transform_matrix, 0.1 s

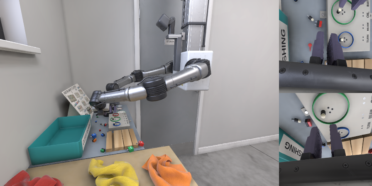R 609 72 951, 1 17 -99, -100 1 -1, 19. L 653 182 984, 0 -70 -71, -100 0 0, 11. Base. Camera 466 990 1292, -6 -97 -22, -100 7 -1
right matrix: -0.011 -1.000 0.009 0.609 -0.986 0.012 0.168 0.072 -0.168 -0.007 -0.986 0.951; gripper: 0.019
left matrix: 0.003 -1.000 -0.004 0.653 -0.710 0.000 -0.704 0.182 0.704 0.005 -0.710 0.984; gripper: 0.011
base: 0.000 0.000 0.000

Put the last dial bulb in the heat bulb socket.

right matrix: -0.010 -1.000 0.007 0.608 -0.986 0.011 0.169 0.074 -0.169 -0.006 -0.986 0.951
left matrix: 0.004 -1.000 -0.002 0.652 -0.711 -0.001 -0.703 0.183 0.703 0.005 -0.711 0.984
base: 0.000 0.000 -0.053
